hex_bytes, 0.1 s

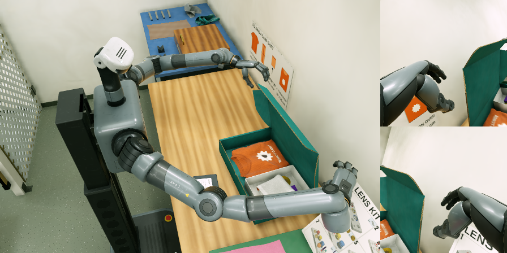R 430 882 653, 11 73 68, 61 -59 53, 57, tips 17 10 124, 27 84 125, 6 84 125, -16 84 121. L 270 882 1215, 45 73 -52, -79 59 14, 59, tips 17 -9 123, 27 -84 125, 6 -84 124, -16 -84 121. Base. Camera 1214, -4 69 72, 100 6 0

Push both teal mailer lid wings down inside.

7FF80680D8017E97EF66680080080080080080080080080080080080080080182081B80B803634800800800800800800800800800800800800800800800
